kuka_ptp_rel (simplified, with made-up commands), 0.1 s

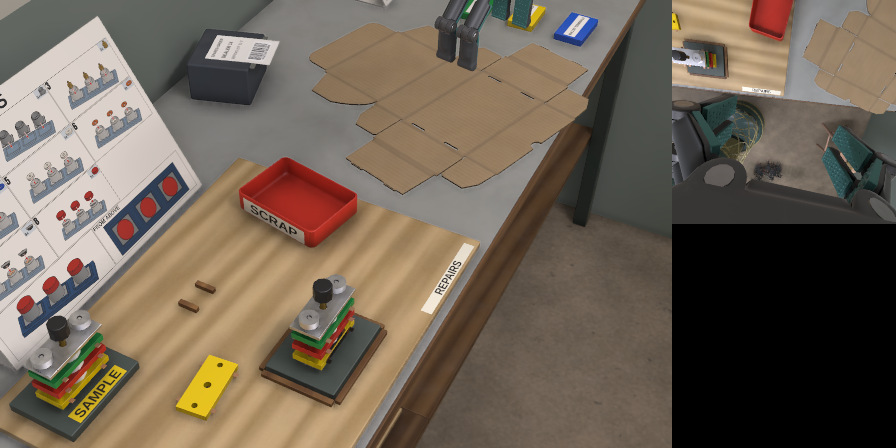R joints 151 39 49 96 -47 -91 31, 682 -239 1142, 0 0 -100, 16 -99 0, 112. Torso joints 435. Camera 46 577 1774, 55 -49 -68, -67 -74 -1

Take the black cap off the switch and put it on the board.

PTP_REL {A1 -1.33, A2 -0.73, A3 2.57, A4 0.50, A5 -0.11, A6 -0.08, A7 -6.35}
GRIP(71.9)
